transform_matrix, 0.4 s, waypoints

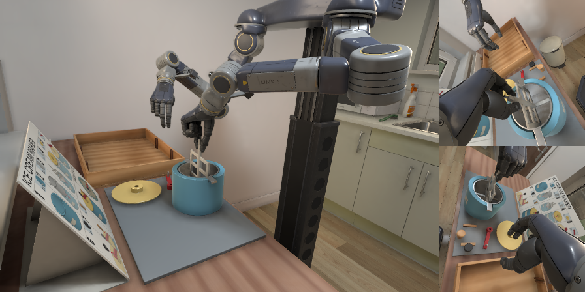R 429 -204 219, 0 0 -100, 50 87 0, 48, tips 15 15 125, 24 78 125, 6 78 126, -10 40 66, -21 39 60. L 422 38 201, 1 -4 -100, -11 99 -4, 1, tips 15 -35 125, 16 -59 126, 7 -44 63, -10 -42 56, -22 -41 51. Base. Camera 772 688 445, -51 -80 -31, -85 52 5
right matrix: -0.869 0.496 0.001 0.429 0.496 0.869 0.005 -0.204 0.002 0.005 -1.000 0.219; gripper: 0.048; thumb: 0.015 0.015 0.125; index: 0.024 0.078 0.125; middle: 0.006 0.078 0.126; ring: -0.010 0.040 0.066; little: -0.021 0.039 0.060
left matrix: -0.994 -0.111 0.011 0.422 -0.112 0.993 -0.040 0.038 -0.006 -0.041 -0.999 0.201; gripper: 0.001; thumb: 0.015 -0.035 0.125; index: 0.016 -0.059 0.126; middle: 0.007 -0.044 0.063; ring: -0.010 -0.042 0.056; little: -0.022 -0.041 0.051
base: 0.000 0.000 0.000

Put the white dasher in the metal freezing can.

right matrix: -0.869 0.496 0.000 0.429 0.496 0.868 0.005 -0.204 0.002 0.005 -1.000 0.218; ring: -0.010 0.041 0.065
left matrix: -0.994 -0.112 0.013 0.422 -0.112 0.994 0.001 0.032 -0.013 -0.001 -1.000 0.149; thumb: 0.016 -0.044 0.121; index: 0.018 -0.050 0.122; middle: 0.007 -0.045 0.063; ring: -0.011 -0.042 0.056; little: -0.022 -0.042 0.051
